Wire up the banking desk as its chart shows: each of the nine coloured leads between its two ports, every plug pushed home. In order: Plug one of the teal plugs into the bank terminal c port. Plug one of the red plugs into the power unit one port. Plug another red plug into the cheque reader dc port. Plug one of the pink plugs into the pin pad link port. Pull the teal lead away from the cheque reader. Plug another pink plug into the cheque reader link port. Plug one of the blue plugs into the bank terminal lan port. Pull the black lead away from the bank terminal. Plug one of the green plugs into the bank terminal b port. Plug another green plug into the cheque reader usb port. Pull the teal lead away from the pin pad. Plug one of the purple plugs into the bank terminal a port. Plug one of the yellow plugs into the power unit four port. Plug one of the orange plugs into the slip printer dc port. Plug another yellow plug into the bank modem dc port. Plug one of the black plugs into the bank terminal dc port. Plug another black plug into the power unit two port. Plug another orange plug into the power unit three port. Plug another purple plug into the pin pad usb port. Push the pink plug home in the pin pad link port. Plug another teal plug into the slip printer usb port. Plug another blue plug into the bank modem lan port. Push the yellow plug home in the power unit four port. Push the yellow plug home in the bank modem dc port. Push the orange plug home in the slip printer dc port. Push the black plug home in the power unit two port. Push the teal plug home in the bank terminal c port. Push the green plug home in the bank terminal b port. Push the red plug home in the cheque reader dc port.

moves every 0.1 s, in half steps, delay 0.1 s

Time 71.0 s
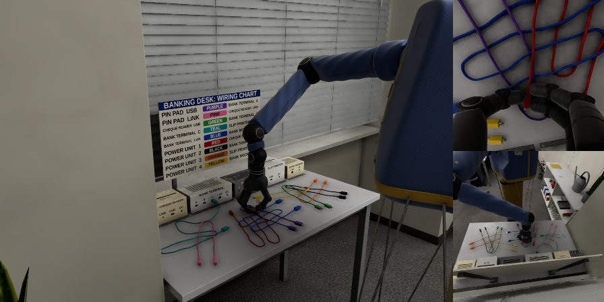C517 R527683606496599509406500465006t500483659i515511660m485512660e594535661

R502494497t500508496m500493497
R502484497i500495498
R500470497t500508495
R500456497m500492496
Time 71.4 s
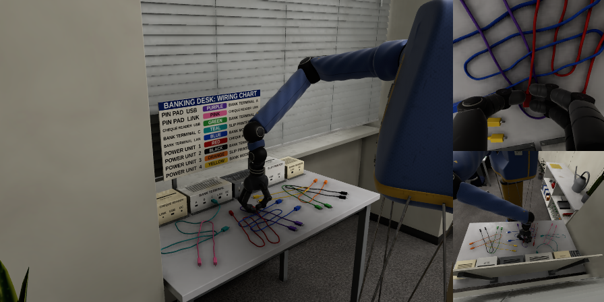C517 R527681606496599509406500465005t500484659i515510660m485512660e594534661

R499456504
R494466518e510476507
R488478536
R481490556
